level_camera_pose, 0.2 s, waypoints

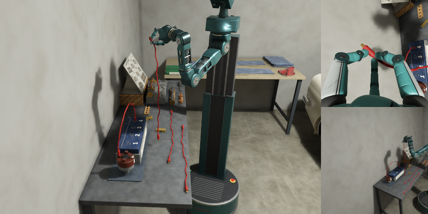R -47 367 1629, -67 47 57, 17 85 -51, 14, tips 0 -26 151, 9 5 150, -9 5 150. Base. Camera 1069, 0 44 90, 100 1 0
R488592657433547557517585449014t500500500i500500500m500500500 B500500500

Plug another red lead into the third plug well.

R488592657433547557517585449016t500494502i483489487m518490487 B499500500
